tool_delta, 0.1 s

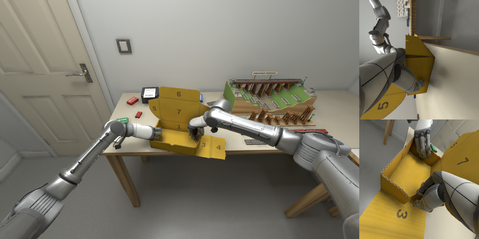R 88 608 545, 9 100 2, -93 8 37, 2, tips 16 38 135, 23 57 135, 7 56 133, -12 56 131. L -132 598 567, 33 63 70, -94 12 33, 5, tips 17 -42 132, 25 -63 135, 7 -64 134, -11 -65 131. Base. Camera 1481, 0 66 75, 100 0 0

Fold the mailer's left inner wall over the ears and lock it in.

R499499493500500498505t499496500i501505500m500506501r500503499 L506502508500498501495t500492497i499505498m500502500r500501499 B500500500
